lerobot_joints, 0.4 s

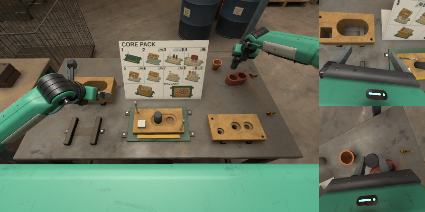R joints 87 43 -111 61 -98 48 41, 803 -449 106, 41 -11 -91, -25 -97 0, 35. L joints 21 55 -31 135 -142 83 43, 508 270 174, 56 -10 -82, -17 -99 0, 110. Torso joints 741. Base. Head 0 57. Camera 126 0 669, 54 0 -84, 0 -100 0
{"right_j1.pos": 87.0, "right_j2.pos": 42.7, "right_j3.pos": -111.0, "right_j4.pos": 60.9, "right_j5.pos": -97.7, "right_j6.pos": 48.2, "right_j7.pos": 40.5, "right_grip.pos": 32, "left_j1.pos": 21.3, "left_j2.pos": 55.3, "left_j3.pos": -30.6, "left_j4.pos": 134.6, "left_j5.pos": -141.5, "left_j6.pos": 83.2, "left_j7.pos": 43.4, "left_grip.pos": 100, "t1.pos": 741.3, "forward.pos": 0.0, "left.pos": 0.0, "turn_left.pos": 0.0, "pan.pos": 0.0, "tilt.pos": 57.0}

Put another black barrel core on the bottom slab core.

{"right_j1.pos": 91.6, "right_j2.pos": 50.0, "right_j3.pos": -113.3, "right_j4.pos": 84.3, "right_j5.pos": -108.4, "right_j6.pos": 51.6, "right_j7.pos": 55.0, "right_grip.pos": 23, "left_j1.pos": 21.4, "left_j2.pos": 55.3, "left_j3.pos": -30.6, "left_j4.pos": 134.4, "left_j5.pos": -141.6, "left_j6.pos": 83.1, "left_j7.pos": 43.4, "left_grip.pos": 100, "t1.pos": 741.6, "forward.pos": -0.1, "left.pos": 0.0, "turn_left.pos": 0.0, "pan.pos": 0.0, "tilt.pos": 56.9}
